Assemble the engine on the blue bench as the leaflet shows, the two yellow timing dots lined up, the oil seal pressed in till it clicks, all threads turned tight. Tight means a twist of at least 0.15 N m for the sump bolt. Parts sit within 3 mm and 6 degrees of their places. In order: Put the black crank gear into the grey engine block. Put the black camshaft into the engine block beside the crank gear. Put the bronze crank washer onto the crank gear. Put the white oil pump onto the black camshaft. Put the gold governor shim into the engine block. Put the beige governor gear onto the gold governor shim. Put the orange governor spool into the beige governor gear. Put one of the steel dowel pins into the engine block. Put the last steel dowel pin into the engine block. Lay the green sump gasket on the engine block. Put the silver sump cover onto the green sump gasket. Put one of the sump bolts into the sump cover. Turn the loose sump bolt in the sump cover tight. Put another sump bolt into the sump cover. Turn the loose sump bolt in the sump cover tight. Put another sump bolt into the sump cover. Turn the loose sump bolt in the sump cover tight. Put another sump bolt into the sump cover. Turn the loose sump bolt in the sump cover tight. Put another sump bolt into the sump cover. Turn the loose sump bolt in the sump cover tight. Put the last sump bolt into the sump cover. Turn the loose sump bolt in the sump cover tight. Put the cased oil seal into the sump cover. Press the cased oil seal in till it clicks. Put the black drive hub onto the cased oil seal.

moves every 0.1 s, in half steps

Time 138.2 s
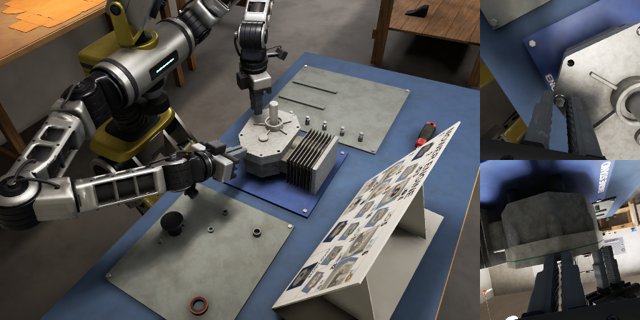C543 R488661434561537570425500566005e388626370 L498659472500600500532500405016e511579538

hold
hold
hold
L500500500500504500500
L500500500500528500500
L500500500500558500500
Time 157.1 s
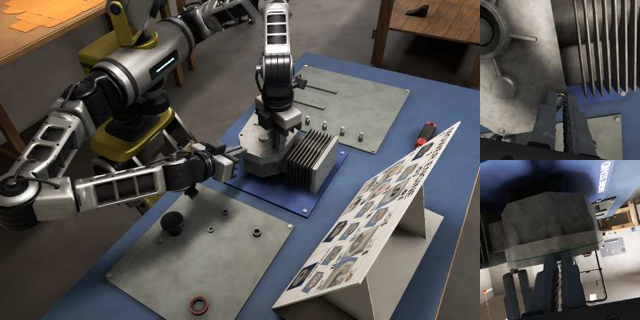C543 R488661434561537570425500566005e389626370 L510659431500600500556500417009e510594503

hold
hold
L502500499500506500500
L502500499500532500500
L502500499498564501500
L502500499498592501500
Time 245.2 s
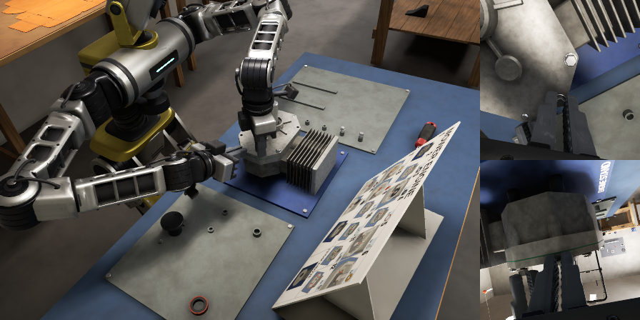C543 R488661434561537570425500566005e388626370 L499659429500600500515500401009e512602500

L500500500500610500500
L500500500498618501500
L500500500500620500500
L500500500500620500500
L500500500500620500500
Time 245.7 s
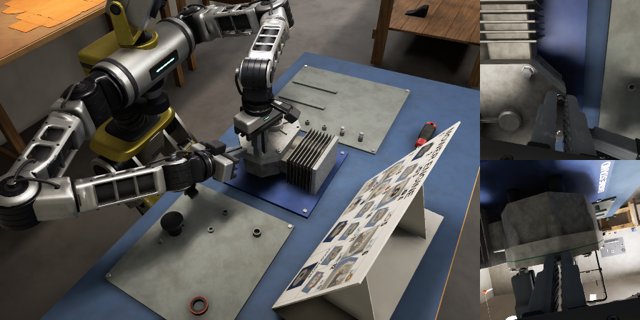C543 R488661434561537570425500566005e388626370 L499659429500600500420500440009e513606499

L500500500500620500500
L502500501500620500500
L502500501500620500500
L502500501500620500500
L502500501500620500500
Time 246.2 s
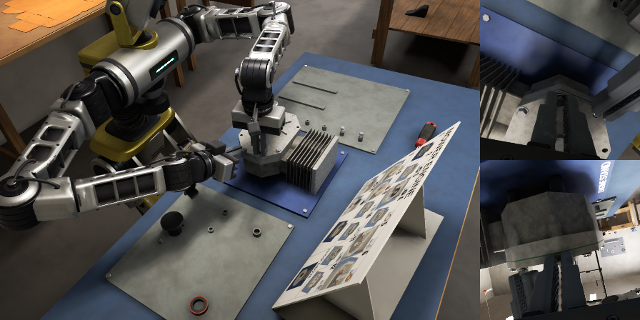C543 R488661434561537569425500566005e389626370 L499659429500600500411500546009e514610499

L502500501500620500500
L502500501500620500500
L502500499500620500500
L502500499500620500500
L502500499498620501500
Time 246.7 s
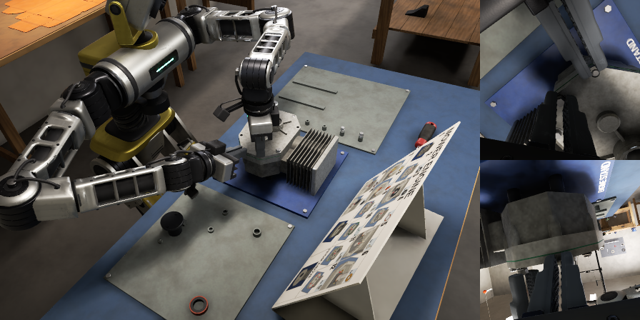C543 R488661434561537569425500566005e389626370 L499659429500600500504500600009e515613499

L504500499498620501500
L504500499499620498500
L504500499499618498500
L502500499498618499500
L502500499498620499500
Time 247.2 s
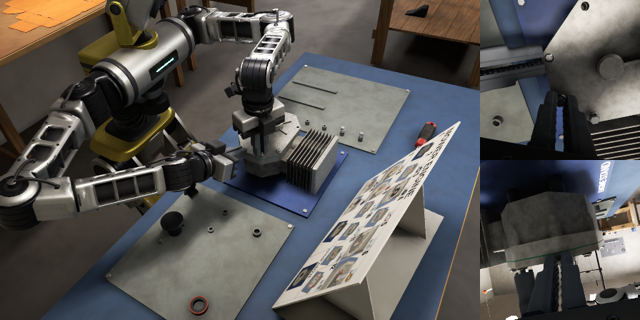C543 R488661434561537569425500566005e389626370 L499659429500600500591500540009e515615499

L502500499500612500500
L502500499500570500500
L502500499499526498500
hold
hold
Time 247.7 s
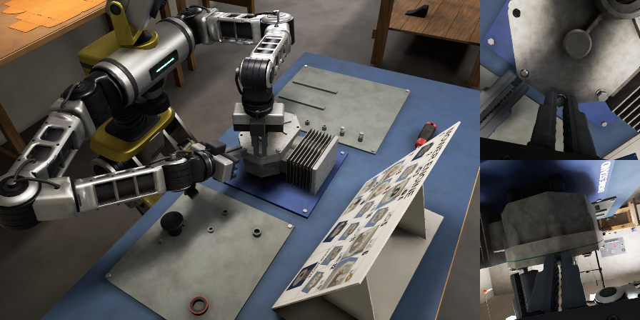C543 R488661434561537569425500566005e389626370 L499659429500600500599500487009e515616499

hold
L502500499500500500510
L502500499500500500507
hold
hold
L500502500500494500500
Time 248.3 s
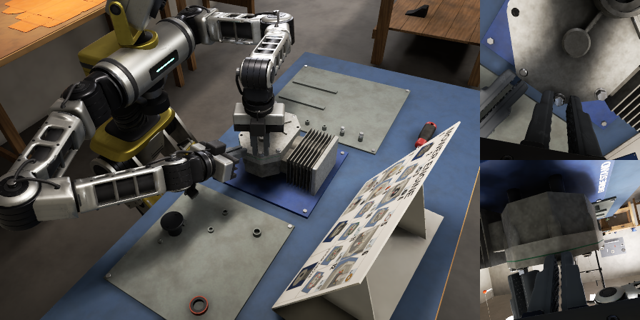C543 R488661434561537570425500566005e389626370 L499659429500600500599500487016e515616498

L500502500500466500500
L500500500500434500500
L500500500500408500500
L500500500498390501500
L501500502498382501500
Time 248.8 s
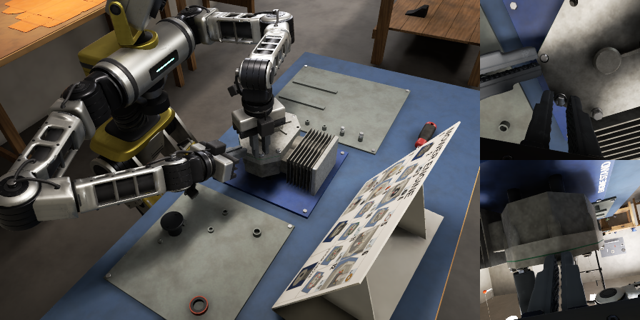C543 R488661434561537570425500566005e389626370 L499659429500600499587500550016e515615499

L502498501501380502500e499484502
L502500499501380502500
L500500500500380500500
L500500500500380500500
L501500502500380500500
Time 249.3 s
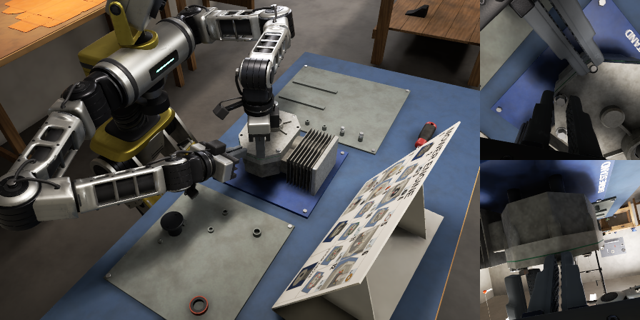C543 R488661434561537570425500566005e388626370 L499659429500600500492500600016e514612499

L501500502500380500500
L500500500498380501500
L500500500499380502500
L502500501501380502500
L502500499500380500500
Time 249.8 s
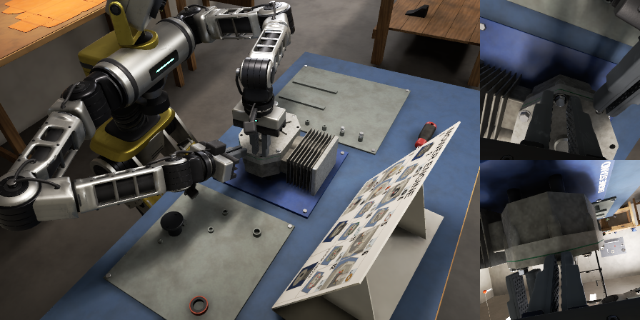C543 R488661434561537570425500566005e388626370 L499659429500600500407500536016e514610499

L500500500500380500500
L500500500500380500500
L501500502500380500500
L501500502500380500500
L500500500501380502500
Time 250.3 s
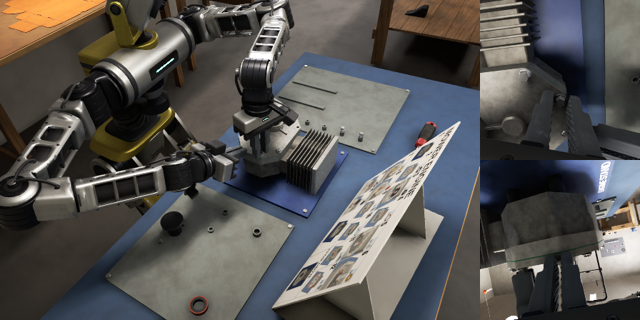C543 R488661434561537570425500566005e388626370 L499659429500600500427500431016e513606500

L500500500501380502500
L500500500500380500500
L502500499500380500500
L502500501500388500500
L501500502500430500500
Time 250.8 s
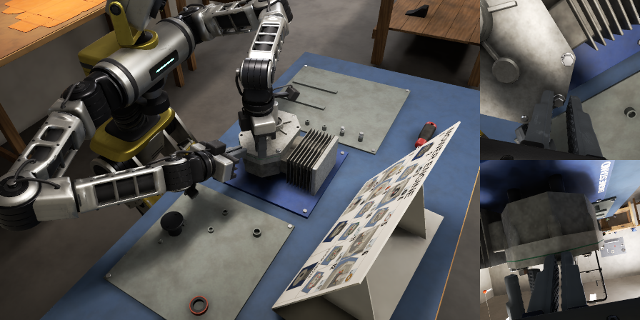C543 R488661434561537570425500566005e389626370 L499659429500600500529500404016e512603500

hold
L500500500500496500500
hold
hold
L502500501500502500484
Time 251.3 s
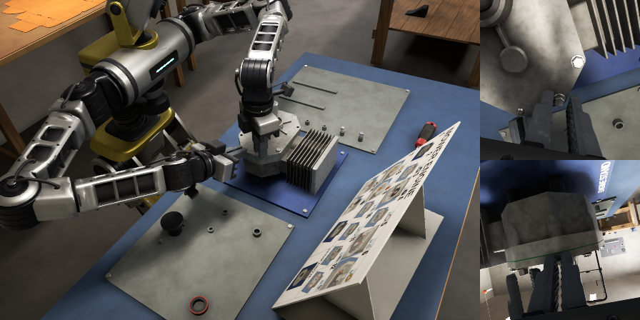C543 R488661434561537570425500566005e388626370 L499659429500600500539500408016e512602500

hold
hold
hold
L502500499500504500500
L502500499500532500500
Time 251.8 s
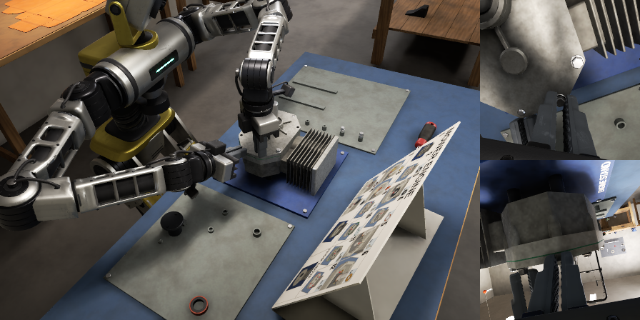C543 R488661434561537569425500566005e388626370 L499659429500600500535500406009e512602500

L502500499498564501500
L502500499498592501500
L502500499500610500500
L502500499499618498500
L502500499498620499500
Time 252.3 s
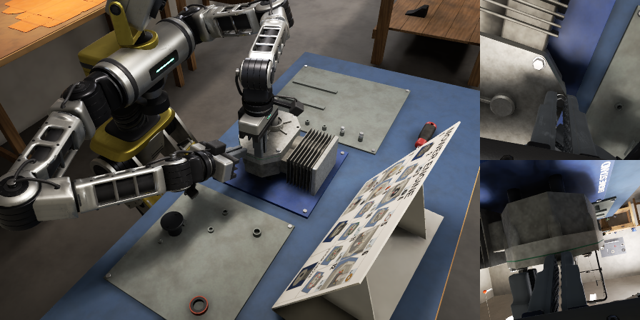C543 R488661434561537569425500566005e388626370 L499659429500600500444500417009e513606500

L502500499498620501500
L502500499500620500500
L502500499499620498500
L502500499499620498500
L502500499500620500500
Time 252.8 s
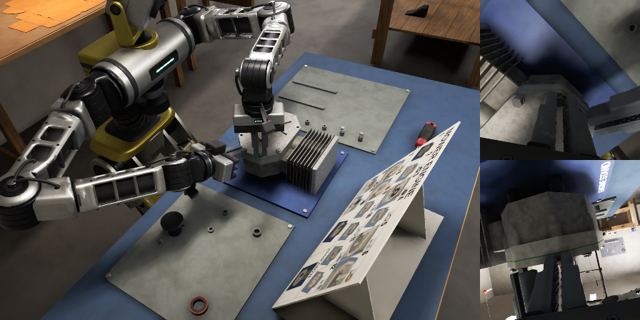C543 R488661434561537569425500566005e389626370 L499659429500600500401500515009e514610499

L502500499500620500500
L502500499498620501500
L502500499498620501500
L502500499499620498500
L502500499499620498500
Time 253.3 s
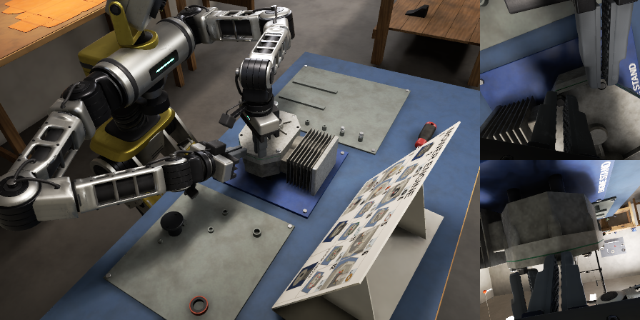C543 R488661434561537569425500566005e389626370 L499660429500600500470500596009e515613499

L502500499500620500500
L502500499500620500500
L502500499498620501500
L502500499498620501500
L502500499499620498500
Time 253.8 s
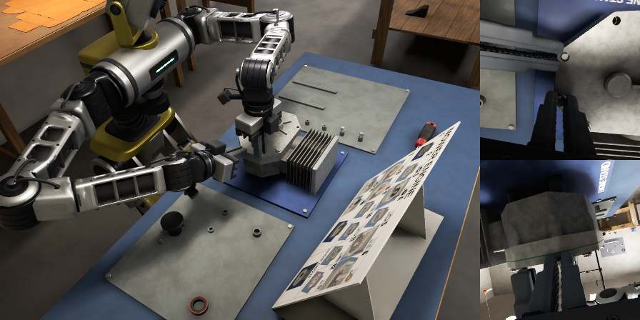C543 R488661434561537569425500566005e389626370 L499660429499600500573501568009e515615499

L502500499499620498500
L502500499499620498500
L502500499500612500500
L502500499500570500500
hold
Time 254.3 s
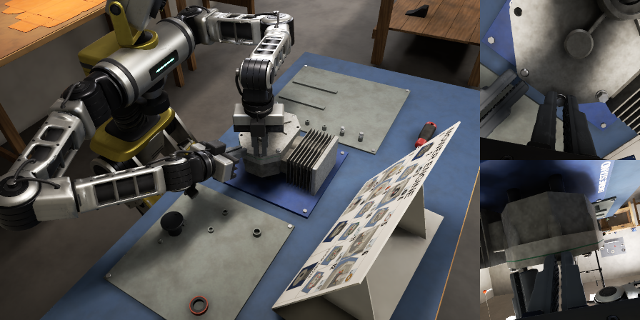C543 R488661434561537569425500566005e389626370 L499660429500600500599500488009e515616498

L502500499498504501500
hold
hold
L502500499500498500510
L502500499500498500507
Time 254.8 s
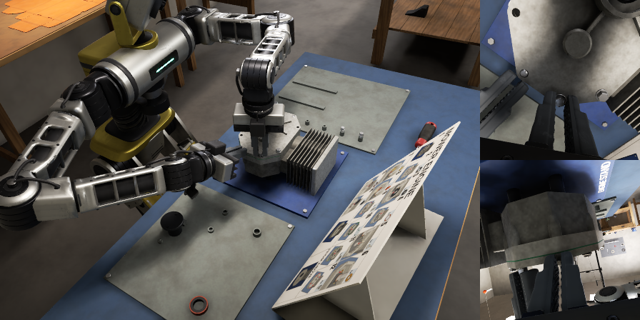C543 R488661434561537569425500566005e389626370 L499660429500600500599500487019e515616498

hold
hold
L500500500500494500500
L500500500500468500500
L500500500500436500500
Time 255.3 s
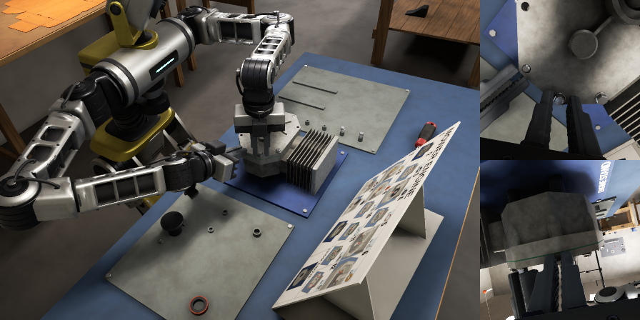C543 R488661434561537570425500566005e388626370 L499660429500600500600500504016e515616498

L501500502500408500500
L501500502500390500500e501490502
L500500500500382500500
L500500500500380500500
L500500500501380502500
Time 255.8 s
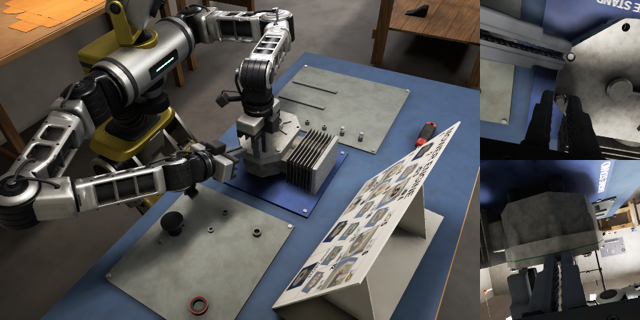C543 R488661434561537570425500566005e389625370 L499660429500600500547500588016e515614499

L501500502499380502500
L501500502500380500500
L502500499500380500500
L499500498500380500500e496484501
L501500502500380500500
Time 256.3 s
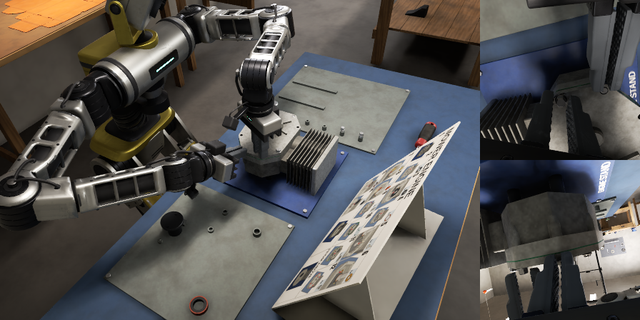C543 R488661434561537570425500566005e389625370 L499660429500600500440500580016e514612499

L501498502500380500500
L502500499498380501500
L502500499498380501500
L501500502501380502500
L500500500501380502500
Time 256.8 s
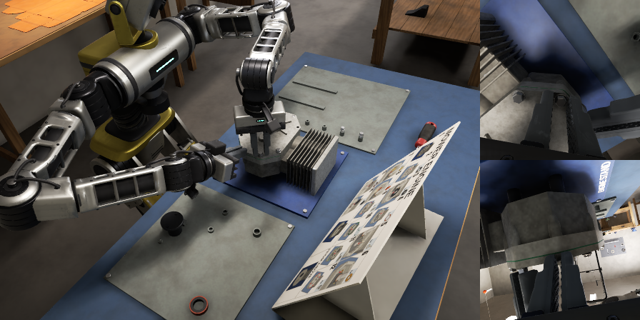C543 R488661434561537570425500566005e389626370 L499659429500600500402500481016e514609500

L500500500500380500500
L501500502500380500500
L501500502500380500500
L500500500500380500500
L500500500501380502500
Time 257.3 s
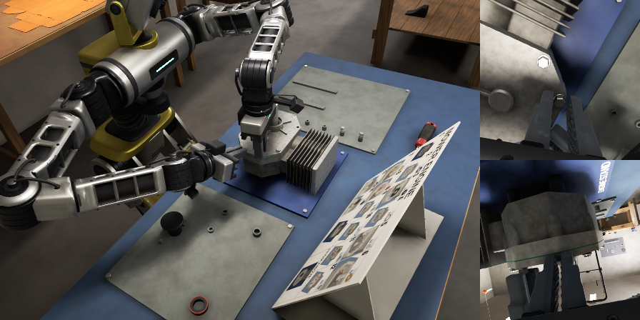C543 R488661434561537570425500566005e389626370 L499659429500600500475500403016e513605500

L500498500501380502500
L502500499500388500500e492480502
L502500499500430500500
L501500502
L501500502500496500500
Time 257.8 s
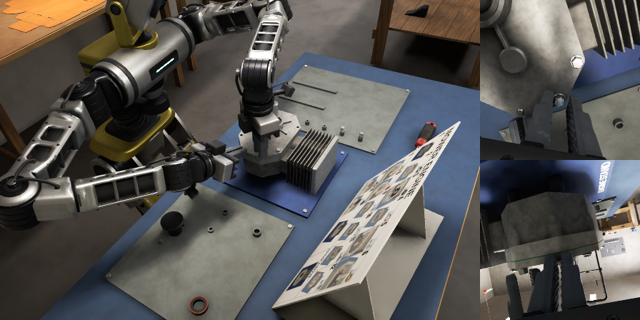C543 R488661434561537570425500566005e389626370 L499659429500600500539500408016e512602500

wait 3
L500500500500500500484
hold
hold
L502500499
L502500499500506500500
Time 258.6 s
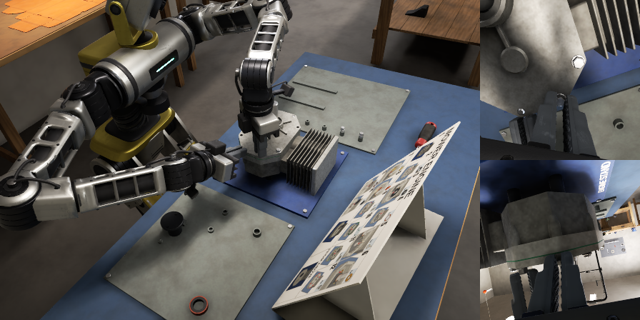C543 R488661434561537569425500566005e388626370 L499659429500600500539500408009e512602500

L502500499500534500500
L502500499498564501500
L502500499498590501500
L502500499500608500500
L502500499499618498500
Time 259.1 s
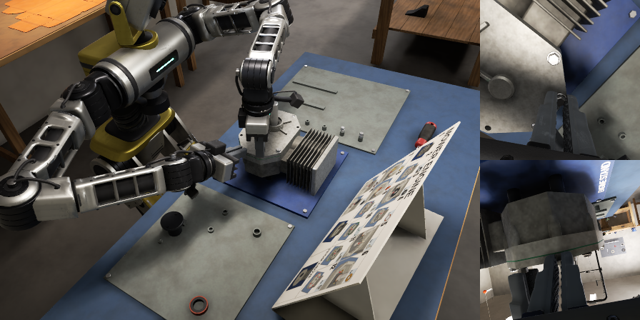C543 R488661434561537569425500566005e388626370 L499659429500600500476500403009e513605500

L502500499498620499500
L502500499498618501500
L502500499500618500500
L502500499500618500500
L502500499499618498500
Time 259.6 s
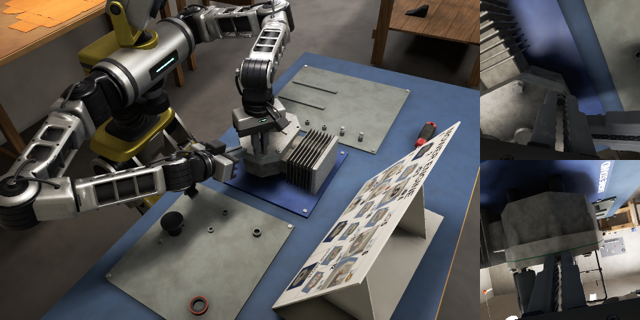C543 R488661434561537569425500566005e389626370 L499659429500600500402500479009e514609499

L502500499498620499500
L502500499498620501500
L502500499500618500500
L502500499500618500500
L502500499500618500500
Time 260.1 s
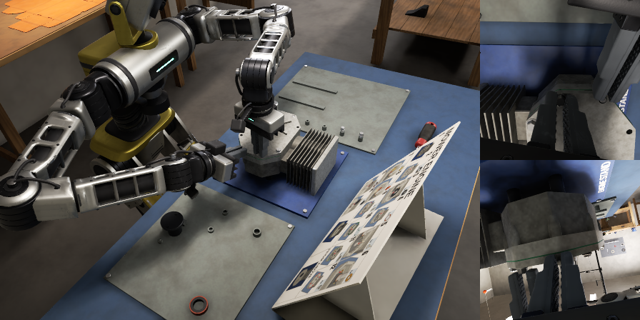C543 R488661434561537569425500566005e389626370 L499660429500600500438500579009e515612499

L502500499499618498500
L502500499499620498500
L502500499500620500500
L502500499500618500500
L502500499498616501500
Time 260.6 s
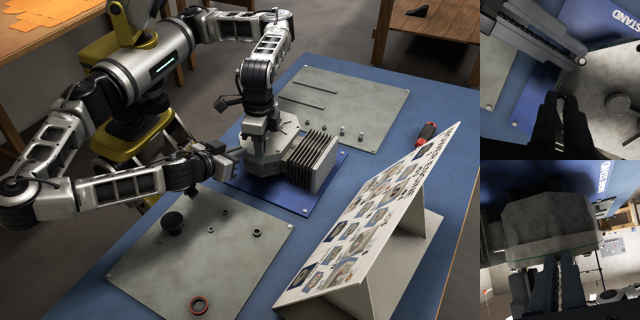C543 R488661434561537569425500566005e389626370 L499660429500600500542500591009e515614499

L502500499498602501500
L502500499499584498500
L502500499499568498500
L502500499499556498500
L502500499500548500500
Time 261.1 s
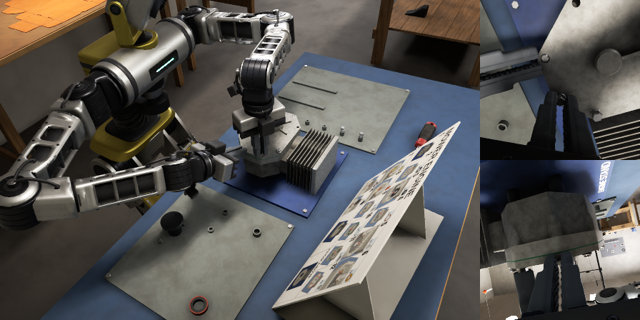C543 R488661434561537569425500566005e389626370 L499660429500600500592500538009e515615499

L502500499500542500500
L502500499500536500500
L502500501500534500500
L502500501500532500500
L502500501499530498500
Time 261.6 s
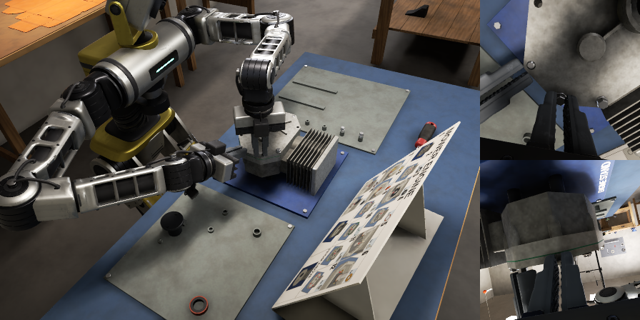C543 R488661434561537569425500566005e389626370 L499660428499600500600501506010e515616498

L502500501499530498500
L502500501500528500500
L502500501500516500500
hold
hold
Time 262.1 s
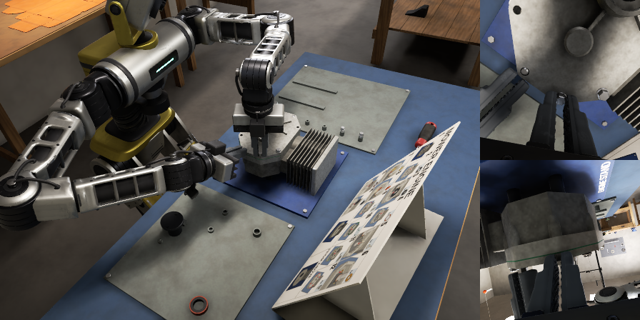C543 R488661434561537570425500566005e389626370 L499660428500600499599500488010e515616498

L503500503
hold
hold
L501500502500500500500
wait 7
L500500500500500500514
hold
hold
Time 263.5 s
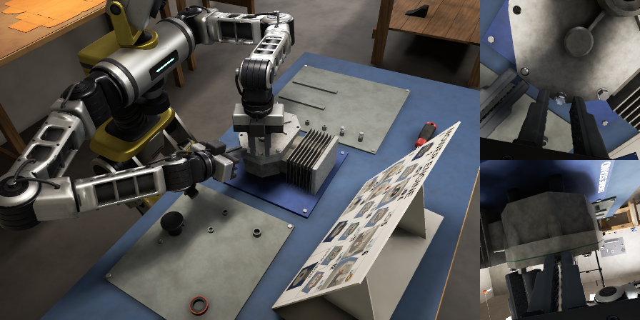C543 R488661434561537570425500566005e389626370 L499660428500600499599500487024e515616498

hold
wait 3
L503488503500498500500
L505468505502494499500
L518458514502476499500
L536460526500450500500
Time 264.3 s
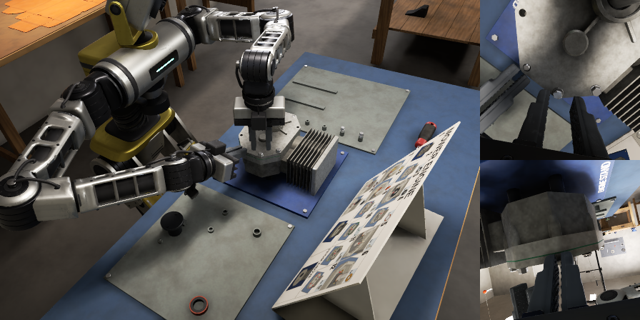C543 R488661434561537570425500566005e389626370 L500654430500600500600500496024e515613499

L552476538500426500500
L559498544500410500500
L564514547500404500500
L565520549500402500500
L564522547500402500500
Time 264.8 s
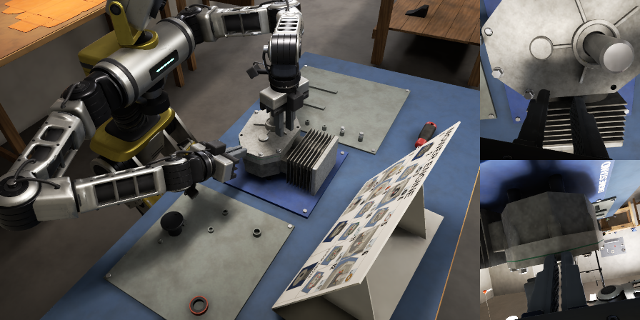C543 R488661434561537570425500566005e388626370 L516653441500600500572500570024e522613512

L564522547500402500500
L564522547500402500500
L564522547500402500500
L565522549500402500500
L565522549500402500500
